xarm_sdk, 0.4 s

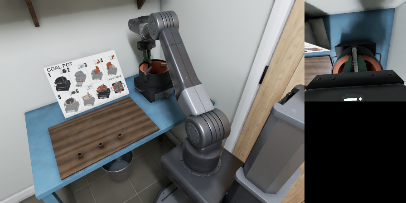R 724 -225 960, -1 0 -100, -8 -100 0, 17. Base. Camera -175 407 1473, 63 -46 -62, -61 -79 -3
arm.set_servo_cartesian([724.2, -224.9, 959.8, -179.9, 0.3, -4.4])
arm.set_gripper_position(128)
base.move(0.0, 0.0, 0.0)

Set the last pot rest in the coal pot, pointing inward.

arm.set_servo_cartesian([724.7, -224.5, 958.0, -179.9, 0.6, -4.4])
arm.set_gripper_position(213)
base.move(-0.1, 0.0, 0.0)
